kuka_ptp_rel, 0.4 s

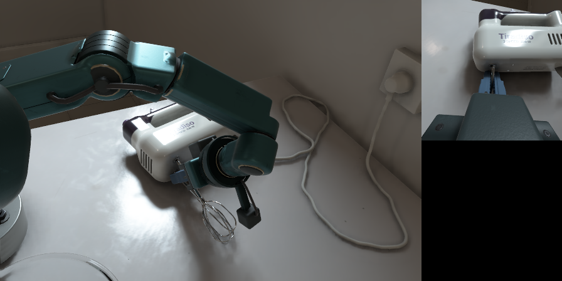R joints 24 62 56 35 87 -131, 315 -33 28, -8 67 -74, 99 12 0, 6. Camera 85 -486 534, 40 65 -64, 88 -46 9

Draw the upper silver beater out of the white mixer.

GRIP(19.6)
